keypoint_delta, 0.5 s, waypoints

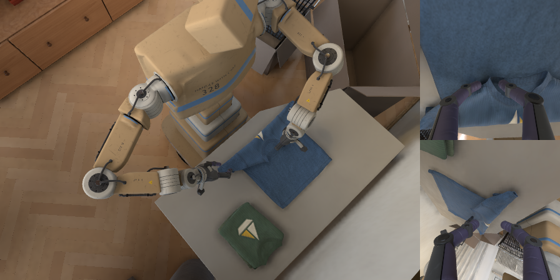R 39 1106 203, 59 75 31, -77 40 50, 39, tips 0 -28 146, 0 28 147. L 309 1199 330, 0 100 0, -76 0 -65, 31, tips 0 24 146, 0 -24 146. Base. Camera 1941, -1 96 28, 100 2 0

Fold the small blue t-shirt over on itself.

R500500500503498498496502502t500501500i500500500 L500500500514500512486500488t500490500i500509500 B500500500
